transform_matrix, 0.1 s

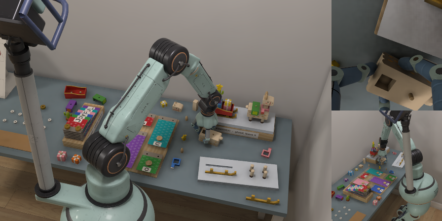R 416 -265 30, 7 3 -100, -17 -98 -4, 41, tips 0 -24 143, 28 11 144, -29 12 145. Base. Camera -800 -402 1354, 69 18 -70, 25 -97 -1
matrix: 0.982 -0.175 0.072 0.416 -0.177 -0.984 0.026 -0.265 0.066 -0.039 -0.997 0.030; gripper: 0.041; thumb: 0.000 -0.024 0.143; index: 0.028 0.011 0.144; middle: -0.029 0.012 0.145
base: 0.000 0.000 0.000

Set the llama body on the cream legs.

matrix: 0.982 -0.175 0.073 0.416 -0.177 -0.984 0.027 -0.265 0.067 -0.040 -0.997 0.030; gripper: 0.026; thumb: 0.000 -0.014 0.139; index: -0.002 0.004 0.131; middle: 0.002 0.004 0.132
